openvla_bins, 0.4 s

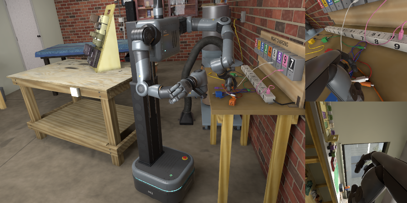R 71 3 959, -81 59 2, -9 -8 -99, 16, tips 17 24 107, 26 69 109, 6 44 75, -13 40 67. L 513 -71 1409, 26 94 20, -61 32 -73, 14, tips 18 -25 108, 26 -68 109, 6 -44 75, -13 -40 66. Base. Camera 1438, -8 -92 -39

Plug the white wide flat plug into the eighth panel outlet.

128 128 128 128 128 128 42 128 128 128 128 128 128 128 128 128 128 128 128 129 130 129 124 126 133 37 128 128 128 128 128 128 128 128 128 128 128 128 128 128 128
